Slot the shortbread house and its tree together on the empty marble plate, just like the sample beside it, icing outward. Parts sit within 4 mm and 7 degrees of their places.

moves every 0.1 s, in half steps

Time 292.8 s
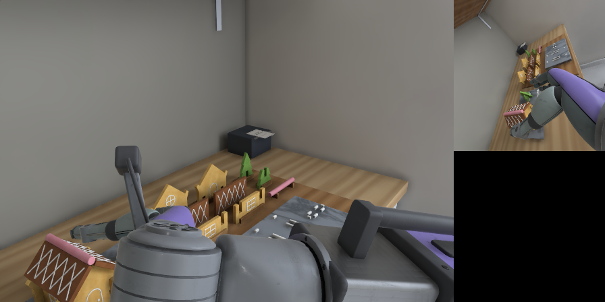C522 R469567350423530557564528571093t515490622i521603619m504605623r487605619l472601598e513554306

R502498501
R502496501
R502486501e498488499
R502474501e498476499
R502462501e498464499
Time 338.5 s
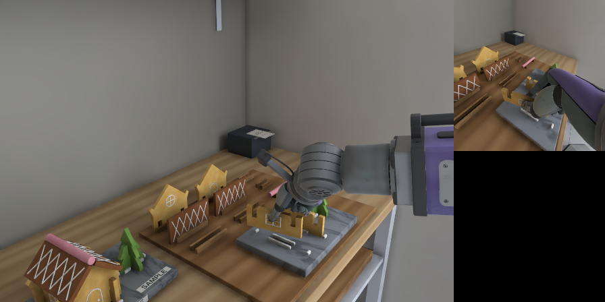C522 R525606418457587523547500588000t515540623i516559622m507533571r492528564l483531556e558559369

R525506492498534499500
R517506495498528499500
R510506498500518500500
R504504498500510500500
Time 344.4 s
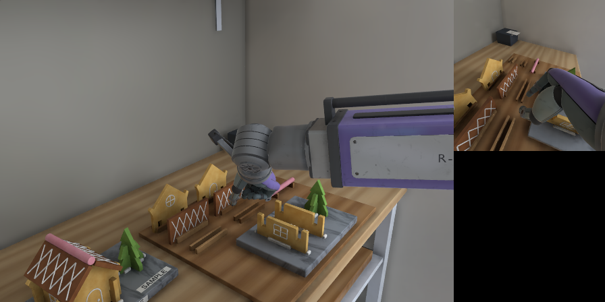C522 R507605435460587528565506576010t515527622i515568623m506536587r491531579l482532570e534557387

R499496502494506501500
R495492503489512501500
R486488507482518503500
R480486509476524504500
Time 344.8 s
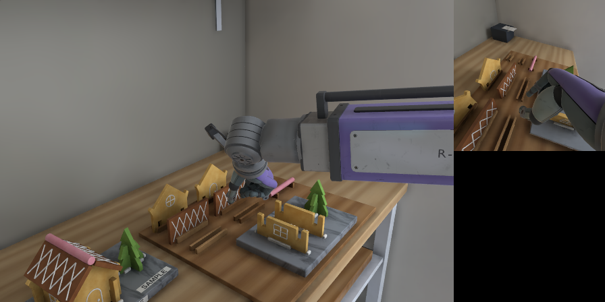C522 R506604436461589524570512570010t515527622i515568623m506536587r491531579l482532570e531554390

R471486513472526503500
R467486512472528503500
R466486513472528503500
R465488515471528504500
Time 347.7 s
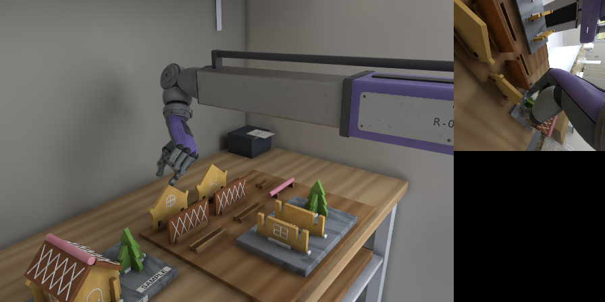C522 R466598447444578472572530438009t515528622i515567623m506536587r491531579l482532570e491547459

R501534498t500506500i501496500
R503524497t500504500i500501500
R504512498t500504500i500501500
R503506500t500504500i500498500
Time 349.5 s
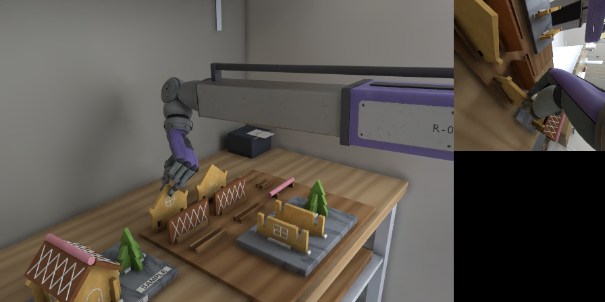C522 R466605447444578472573529438000t516539622i516559622m507534581r492529572l484530562e491553459

Rm500499496r500499496
Rm500499496r500499496
Rm500499496r500499496l500501498
Rm500499496r500500496
Rm500499496
Rm500499496r500500497l500500499
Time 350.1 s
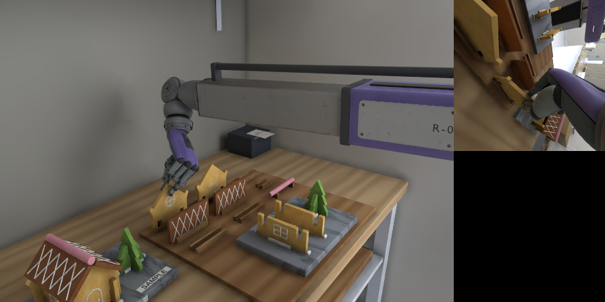C522 R466604447444578472573529438000t516539622i516559622m507533575r492528566l484531557e491553459

R503496500m500499496r500500497
R503484500
R503462500m500500497
R503438500502500501500
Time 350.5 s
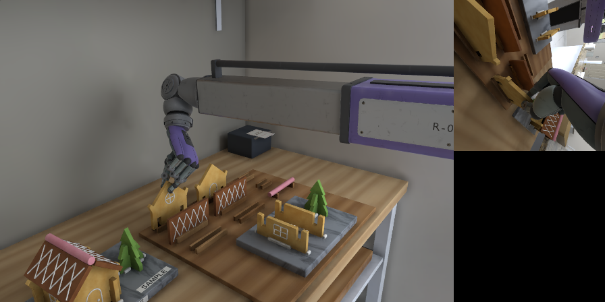C522 R466601447444578472573529438000t516539622i516559622m507532571r492528565l483531556e491550459

R503416500
R504414498502500501500
R501428498503502503500
R501452498
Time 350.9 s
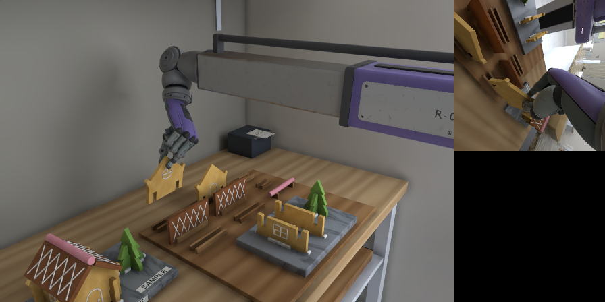C522 R466587447444578473572531438000t515540622i516559622m507532570r492528564l483531556e492536458

R503478500
hold
hold
hold
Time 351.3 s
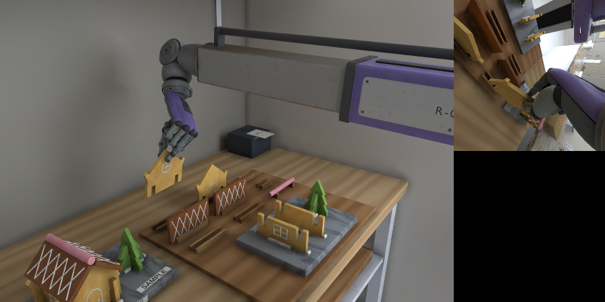C522 R466583447443578474572532438000t515540622i516559622m507532570r492528564l483531556e492534458

B496499500
B486498500
B472496500
B459494500
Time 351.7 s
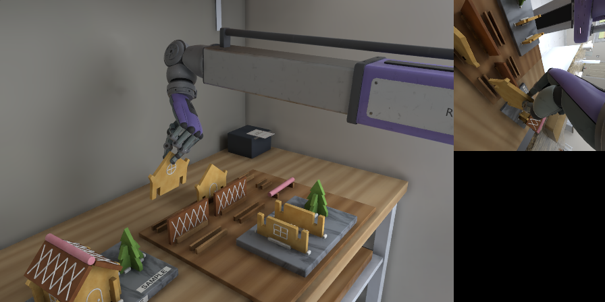C522 R471583444443578474572531438000t515540622i516559622m507532570r492528564l483531556e498534454

B449492500
Rt503511496r500501498 B444491500
B445491500
B448492500
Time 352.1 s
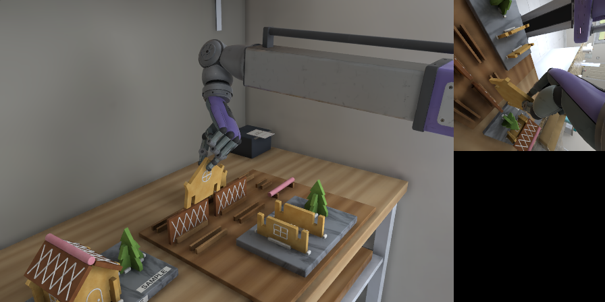C522 R492583432443578474572532438000t516540622i516559622m507532570r492529564l483531556e518534443

B456494500
R500498500 B468496500
B483497500
hold
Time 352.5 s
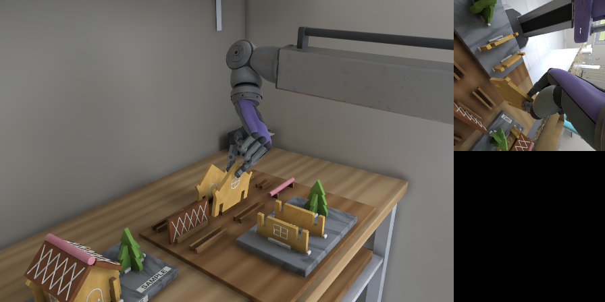C522 R505582424443578474571532438000t516540622i516559622m507532570r492529564l483531556e530534435

hold
hold
hold
hold
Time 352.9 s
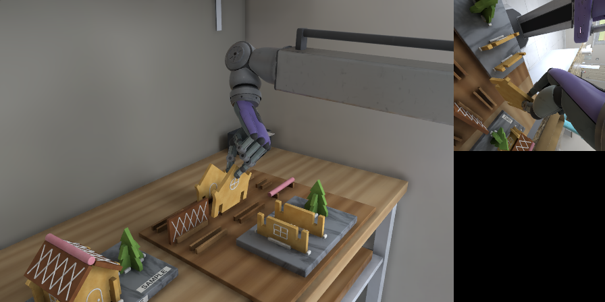C522 R504583424443578474572532438000t516540622i516559622m507532570r492529564l483531556e530534435

hold
hold
R503496500503494503500
R504494501503488505500
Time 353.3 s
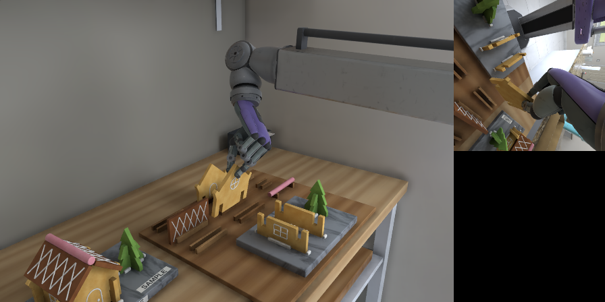C522 R504583424443578473573533440000t516540622i516559622m507532570r492529564l483531556e530534435

R507492501508480509500
R509492502512472510500
R509492502515466510500
R509492505515464510500
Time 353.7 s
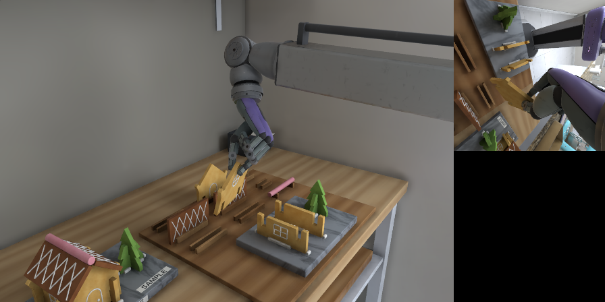C522 R505582425444576468581543459000t516540622i516559622m507532570r492529564l483531556e530531433

R512492504515464507500
R512494504515464507500
R510494503515464504500
R509492502516462503500
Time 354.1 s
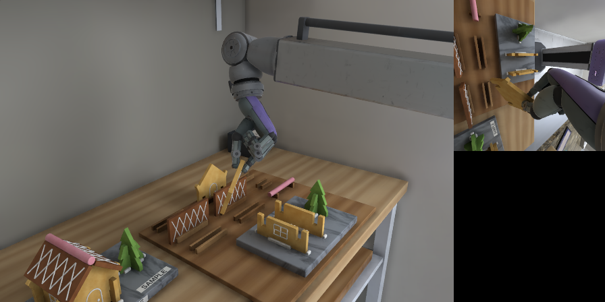C522 R507581425449577462586549483000t516540622i516559622m507532570r492529564l483531556e529529430

R507492504514462501500
R509494505513462500500
R509494505513462497500
R509494502514462496500
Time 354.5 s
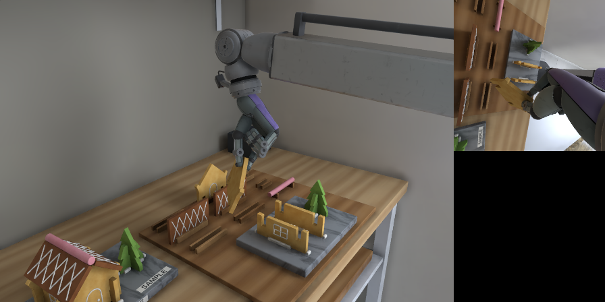C522 R509580426462582457586549515000t516540622i516559622m507532570r492529564l483531556e526526426

R507494501512462494500
R509494502511462493500
R507494504509462492500
R507496504509462492500
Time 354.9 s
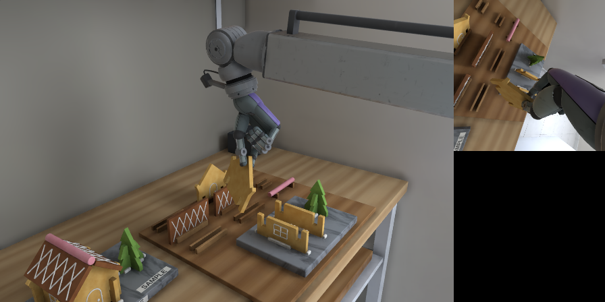C522 R511579427478586454580542542000t516540622i516559622m507532570r492529564l483531556e523525421

R507496501508462491500
R509496502507462488500
R507496504506462487500
R506496502504462485500
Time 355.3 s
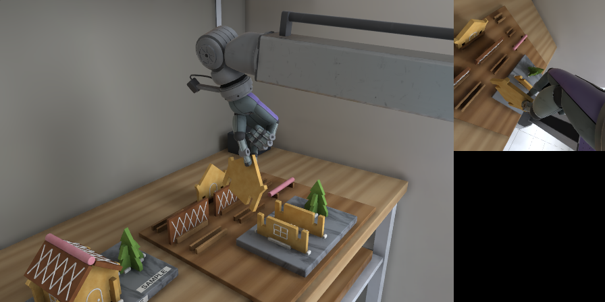C522 R513579427499589455569534564000t516540622i516559622m507532570r492529564l483531556e519526416

R507496501504464485500
R509496502503464484500
R509496502501464483500
R509498502500464482500
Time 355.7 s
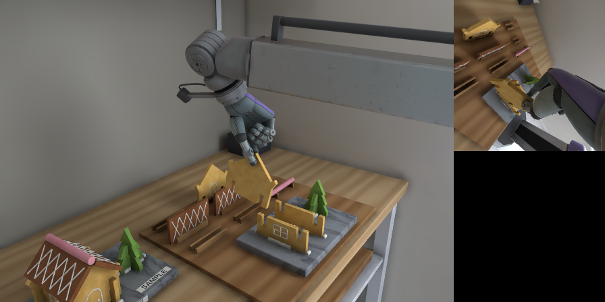C522 R515579428521588458553525581000t516540622i516559622m507532570r492529564l483531556e515527412

R510498503498464480500
R510498503495464481500
R510498503495464481500
R512498502495466481500
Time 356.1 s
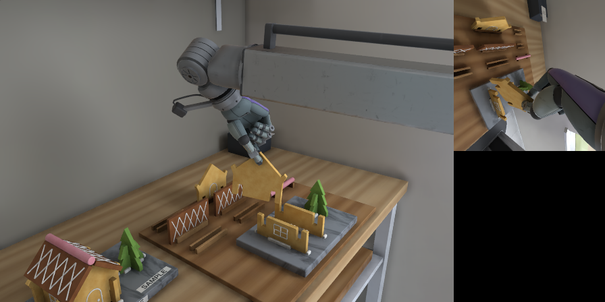C522 R517579429543583464534522591000t516540622i516559622m507532570r492529564l483531556e511530408

R512500502497464487500
R513500500499460494500
R514498499501460498500
R513498497503460500500
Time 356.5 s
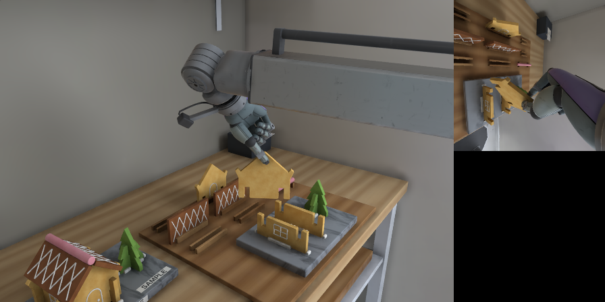C522 R520579429555580478509521597000t516540622i516559622m507532570r492529564l483531556e514532402

R511500499503460500500
R513500500503460500500
R513500500502460501500
R514500499502460501500
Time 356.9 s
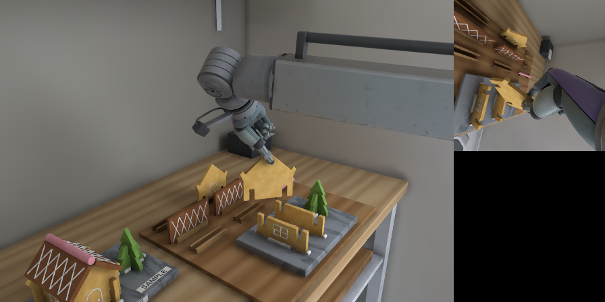C522 R522579430560580496480520596000t516540622i516559622m507532570r492529564l483531556e522532395

R514502499502460501500
R516502500503460503500
R516502500503460503500
R514504499502460501500
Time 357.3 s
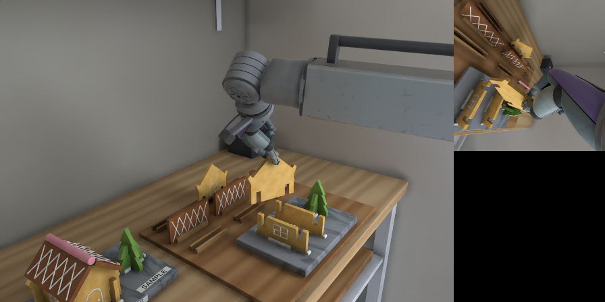C522 R524580430558580514454518587000t516540622i516559622m507532570r492529564l483531556e532533390

R513506500502458501500
R513506500502460501500
R511508499502464501500
R510508498503468503500
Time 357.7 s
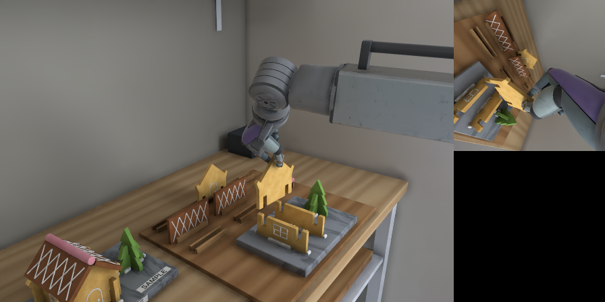C522 R526582431551580530431517571000t516540622i516559622m507532570r492529564l483531556e542535387

R507508498500476503500
R506506499500484503500
hold
hold
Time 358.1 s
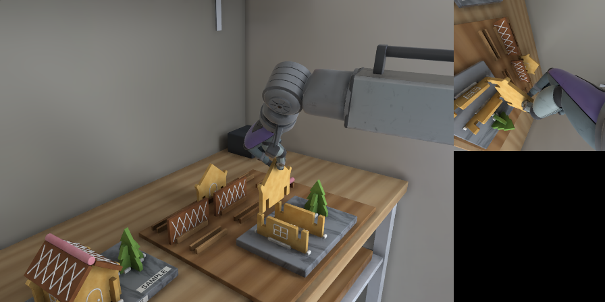C522 R526583431547581535425516564000t516540622i516559622m507532570r492529564l483531556e547537386

hold
hold
hold
R502512501499500502500
R503528503
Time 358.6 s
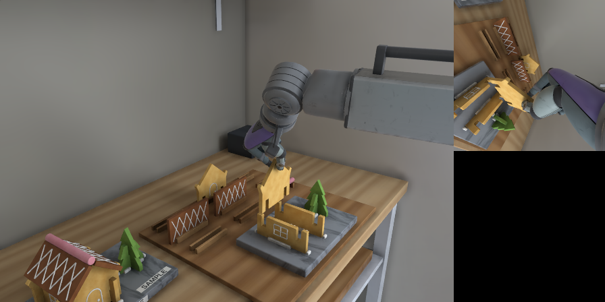C522 R526584431547581535425516564000t516540622i516559622m507532570r492529564l483531556e547538386

R503536503499500502500
R503536500
R503532500
R503530500
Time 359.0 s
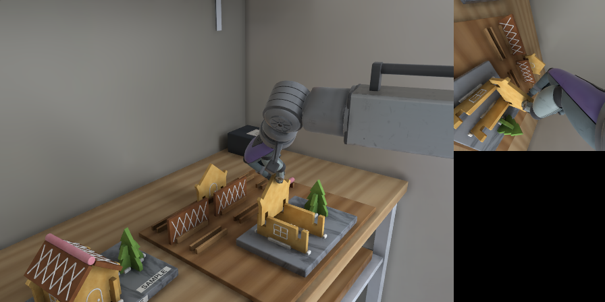C522 R526592431547581535425516564000t516540622i516559622m507532570r492529564l483531556e547544386

R503528500
R503528500
R503526500
R503520500
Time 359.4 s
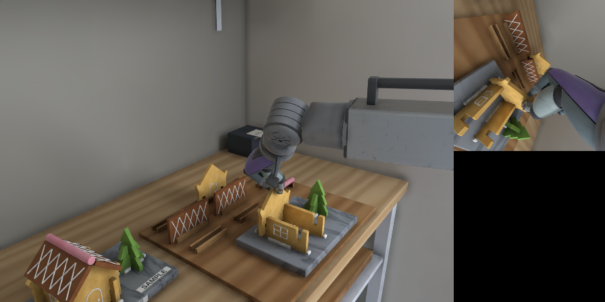C522 R526598431547581535425516564000t516540622i516559622m507532570r492529564l483531556e547549386

R503510500
hold
R502498501
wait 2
R503500500t502506498i501496499r500500499
Rt499500500i500499500r500500501
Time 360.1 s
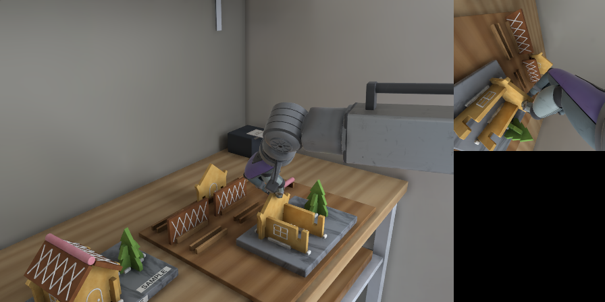C522 R526600431546581535425516564000t516540622i516559622m507532570r492529564l483531556e547551386

R503498500t500499500i500501500r499500500
R503496500r500500499
R502494501t501499499i500501500r500500499
R502488501i500501500
R503472500t500495500i499505501m500500501r500500501l500500501
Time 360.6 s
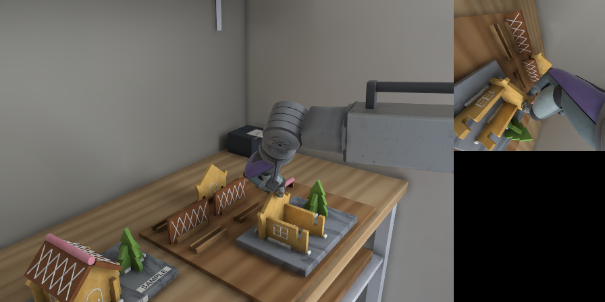C522 R526599431546581535424516564000t516538621i516561622m507532570r493529564l483531556e547550386

R499456504t500490500i499508501m500500503r499501505l500500505
R481452526503500505500t499491501i499506501m500502511r499501506l500499507
R460460552508500509500m500501507l499501507
R443476573508500509500m499503511r500500506l500501505
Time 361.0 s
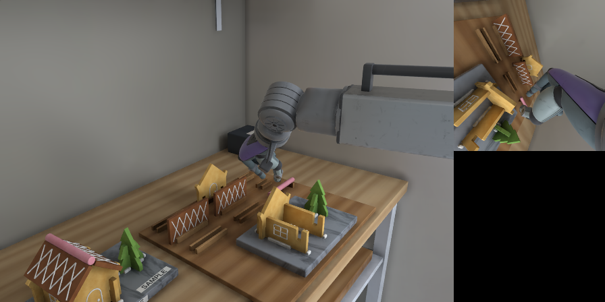C522 R522591436544582537424512564007t515529622i515568623m507533578r492530570l482530562e544544390

R436492582506500508500i500499500r500500505l500501503
R433502585506500508500m500502507r500500505l501500505
R433508585508500506500r499502504l500501506
R432512584506500505500m500501502
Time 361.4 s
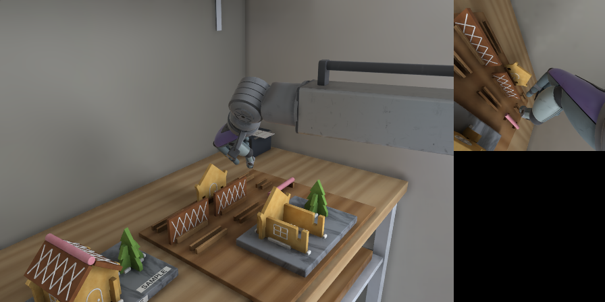C522 R507591454540582540424506565009t515528622i515567623m506536586r492530576l483531568e532545404

R433514582506500505500l500501502
R438518579506500505500l500501502
R445520571
R460518550503498505500
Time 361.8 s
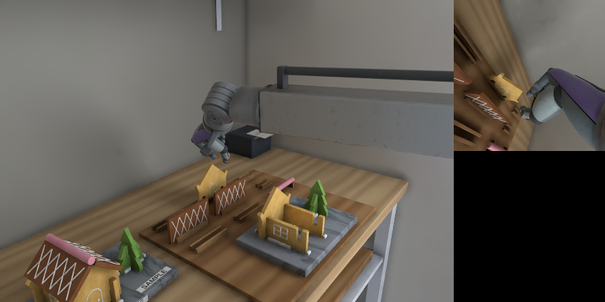C522 R495594468539582542424502565009t515528622i515567623m506536587r491532578l482532570e519549419

R475514531
R490506515503498503500
hold
hold
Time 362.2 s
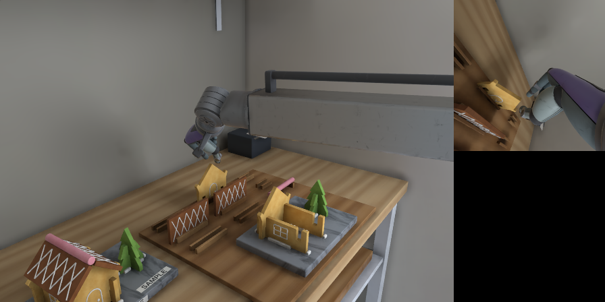C522 R490597474537582544424500564009t515528622i515567623m506536587r491532579l482532570e516552422

hold
hold
R503516500t500505500i501496500
R504534501t500506499i501494499
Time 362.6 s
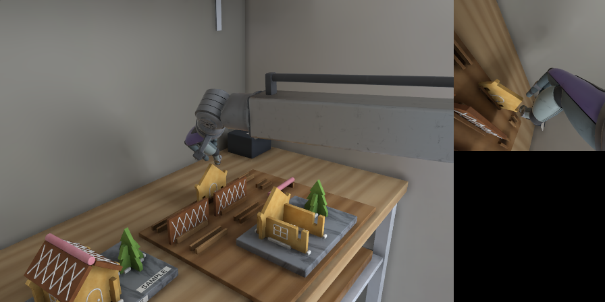C522 R490599474537582544423500564006t515530622i516565623m506536587r491532579l482532570e516553422

R504536501t500506499
R503526503t500505500
R502514501i500502500
R503508500t500503500
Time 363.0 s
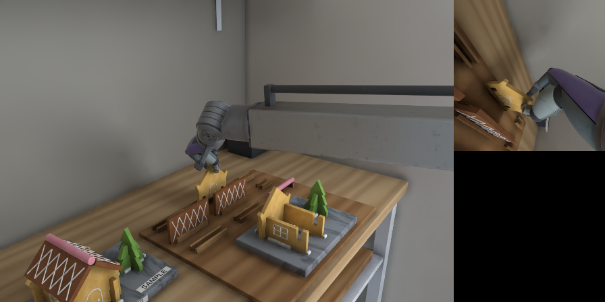C522 R490604475537582544423500564000t515535622i516562622m506536587r491532579l482532570e516558423

Rt500504500i499503501
R503500500t500505500i499503501
R503500500
R503502500t500505500i500498500
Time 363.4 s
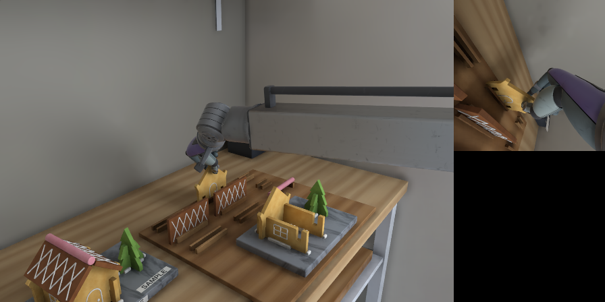C522 R490605474537582544423500564000t515539622i515566623m506537587r491532579l482532570e516559422

Rt500505499i501495499
hold
Rt499504499
Rt500504498i500501500
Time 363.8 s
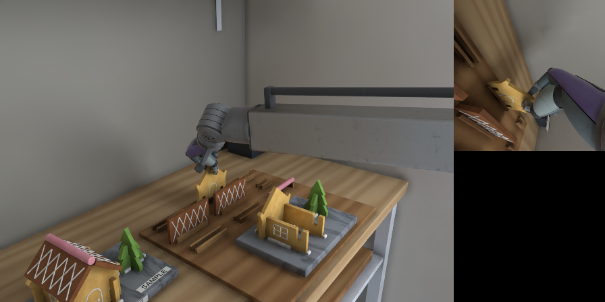C522 R490605474537582544423500564000t516540623i516562622m506537587r491532579l482532570e516559422

Rt500508496i500496499m500498496r500499496l501500498
Rt501511495i501493499l501499496
Rt500509496m500498496l502499496
Rm501498496r501499496l502499496
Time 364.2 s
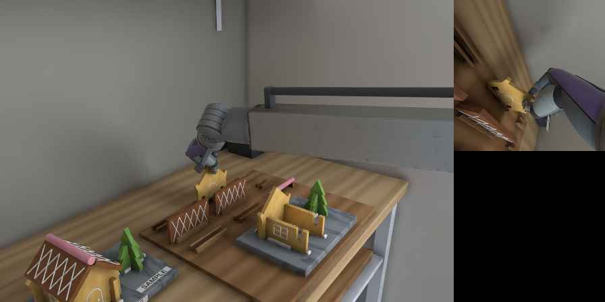C522 R490605474537582544423500564000t516542621i516562622m506536584r491531575l483531566e516559422

R502496501t500510497i501491498m501498496r500499496l501500496
R503482500t500512496m500498496r500499496l501499496
R504458498m500498496r500499496l501499496
R512432489i501491498m500498496r500499496l501500496
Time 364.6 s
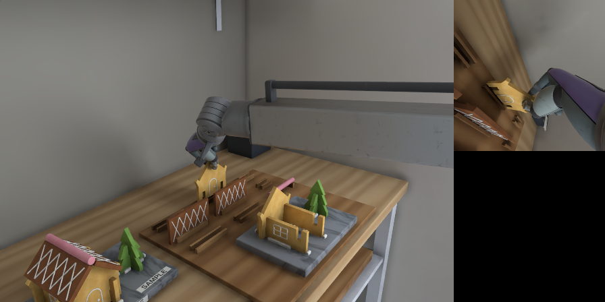C522 R491600474537582544424500564000t516542622i516561622m506535582r492530571l484530561e516556422

R524412473
R541408456m500499496r500499496l500500498
R555410442
R564422434m500499496r500500496l500500498
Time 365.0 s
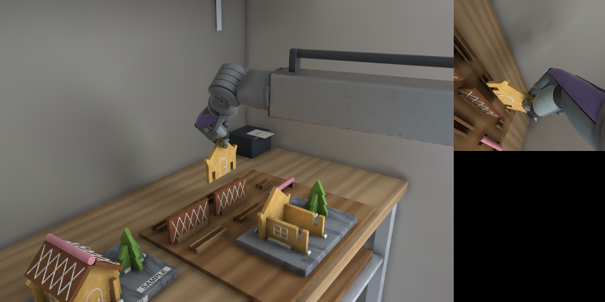C522 R499582465536582544423499564000t516542622i516561622m506535579r492528568l484530558e524541414

R568432426m501499496r500500496
R572442422
R576452420t501513495m501499496r500500497
R577460418
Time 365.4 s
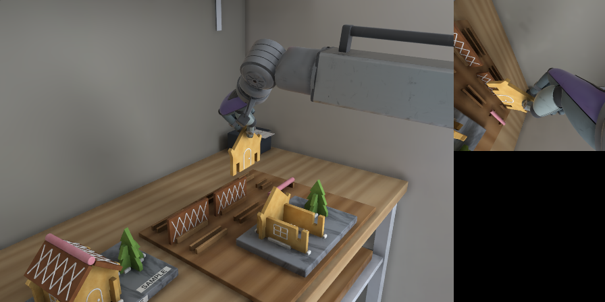C522 R514571448536582545423499564000t516542622i516561622m507535576r492528565l484531556e539531399

R578466417m500499496
R580478415
R582490412m500499496r500500498
R581506414
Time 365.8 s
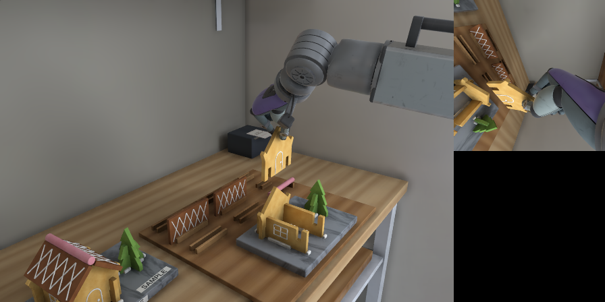C522 R530567431536582545423499564000t516542622i516561622m507534573r492528565l484531556e555527383

R578528417
R566552432t501512495m500499497
R546568453
R527566473
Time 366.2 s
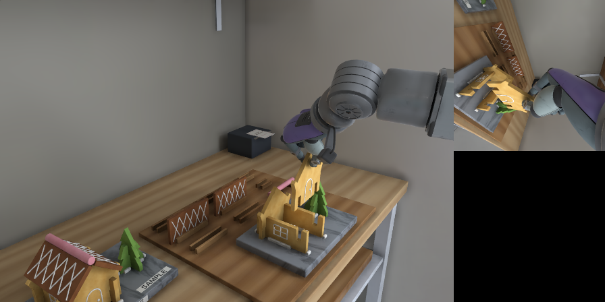C522 R541578418536582545423499564000t516542622i516561622m507533571r492528565l484531556e568535370

R513550487
R504530495
hold
hold
